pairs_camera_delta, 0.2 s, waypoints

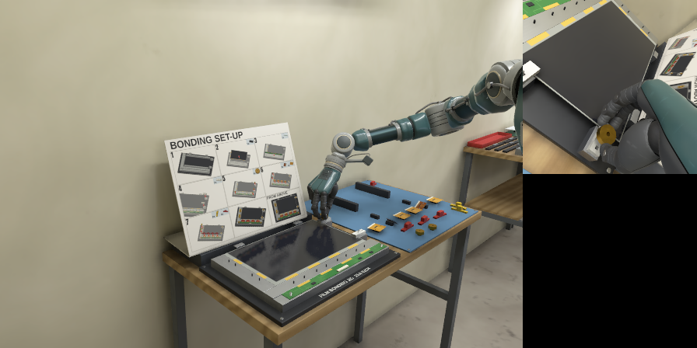R 196 122 1315, 0 95 30, -67 22 -71, 19, tips 8 30 123, 26 61 124, 6 66 125, -10 43 56, -22 41 51. Base. Camera 565, 1 -95 -30

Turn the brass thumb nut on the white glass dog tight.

position x=-1 y=+0 z=+1 rotation rx=+0.1 ry=+0.0 rz=+0.1 grip=+6 thumb thumb_x=+1 thumb_y=-4 thumb_z=+0 index index_x=+0 index_y=+4 index_z=+0 middle middle_x=+0 middle_y=+4 middle_z=+0 ring ring_x=+0 ring_y=+0 ring_z=+0 little little_x=+1 little_y=-1 little_z=+1 | base forward=+0 left=+0 turn_left=+0.0
